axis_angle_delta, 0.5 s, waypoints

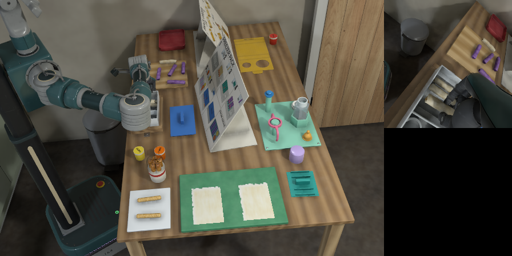R 401 -130 883, -14 -26 -96, 48 83 -30, 5, tips 15 32 124, 16 61 125, 6 44 65, -10 41 57, -22 41 52. Base. Camera -43 -1378 1995, 33 63 -71, 84 -53 -8

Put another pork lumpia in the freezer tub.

position: -0.1 -0.3 -2.1; rotation: -0.81 0.57 0.11 0.1; gripper: 0.0; thumb: 0.1 0.7 -0.2; index: 0.1 -0.6 -0.2; middle: 0.0 0.0 0.0; ring: 0.0 0.0 0.0; little: 0.0 0.0 0.0
